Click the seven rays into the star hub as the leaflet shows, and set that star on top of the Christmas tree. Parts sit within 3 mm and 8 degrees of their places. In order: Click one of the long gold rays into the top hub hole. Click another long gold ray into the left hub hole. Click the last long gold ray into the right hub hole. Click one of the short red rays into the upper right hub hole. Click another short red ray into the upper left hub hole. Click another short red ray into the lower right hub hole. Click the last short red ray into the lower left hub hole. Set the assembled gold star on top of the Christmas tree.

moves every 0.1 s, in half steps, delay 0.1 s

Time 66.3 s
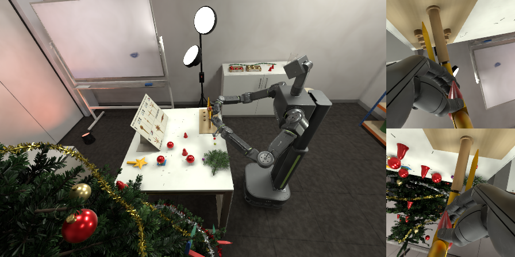C540 R519684524440446440508570429013t513524605i520549605m506551605r491536547l482535543e613703592 L518684505443444560490432427013t514474605i520449605m505447604r492464547l482465543e595700409

R504506505 L502506495
hold
L503502497
R501500504
hold
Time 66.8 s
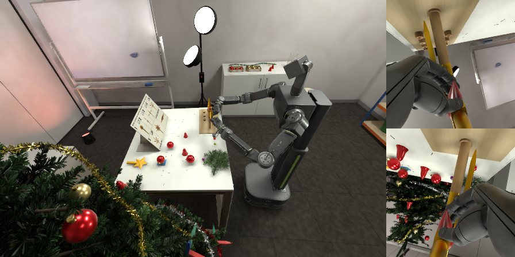C540 R519685524441446440508570430013t512526605i520550605m505553606r491536547l482535543e614704592 L518685504443444560490432427013t513473605i520449605m504446605r492464547l482465543e595701409

Ri497488496m500490496
hold
Rt502516495i498491497m500493497 Lt501486495i498507497m500507497
R503498501t501506499i500497499m500497499 L503498501t500495499i499502499m500502499
R502496499t500499500i501500500m499500500 L503496503t500501500i500499500m500499500
Rt500499500i501501500m500501500 Lt500501500m500499500
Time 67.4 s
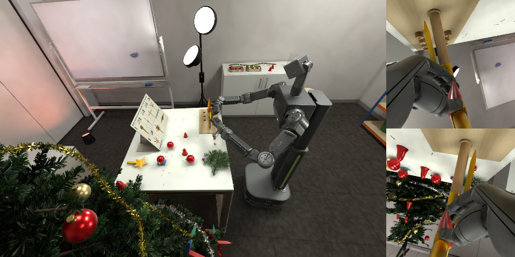C540 R519685524441447440508571430015t512524605i520551606m505553606r491536547l482535543e614704592 L518685504443444560490432427016t512475605i520448605m504445605r492464547l482465543e595701409

R504496499t500499500i500502500m500502500 Lt500502500i500499500m500498500
Rt500498500i500503500m500503500 L503496501t500502500i500498500m500498500
Rt500495499i500507499m500506499r500499501l500500501 Lt500506500i500493500m500494500r500501501l500500501
Rl500499503 Lr500502503l500501503
Rm500503500r500499505 Lr500501505
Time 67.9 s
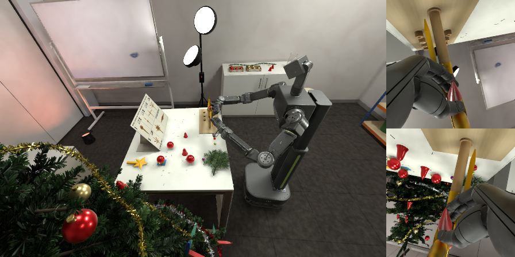C540 R519685524441447440508571430027t512519604i520558605m505560605r491535548l482534545e614704592 L519685505443444560490432427028t512481605i520441605m504439605r492466549l482466545e595700409

Rt501499500r500499504l501499504 Lt500501500m501500500r500501503l501502503
Lm501502500r500500502l501502503
Rr500500504l500500502 Lr500500502
R504498500i499500500r500500504 L504498500t500499500i500501500m500502500r500500504l500500503
R516498502r500499502l500500501 L516500498r500500502l500500501
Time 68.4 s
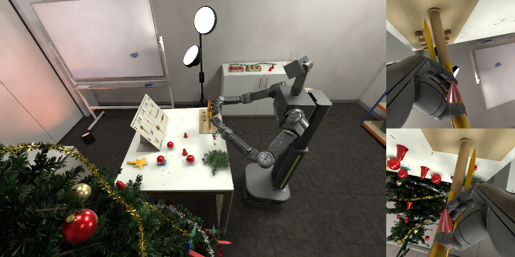C540 R519685524441447440508571430028t513519604i520559605m505560605r492534555l482534548e614704592 L519685505443444560490432427028t512481605i520441605m505441605r492466554l482468549e595700409

R530500505r500500501 L531500496r500500502l500499501
R553500509 L553502492
R568500509501500502500r500500501l500500501 L566498488498502501500
R558502509511502506500 L560488489490506513500
R537504507523506514500 L539474491483510526500
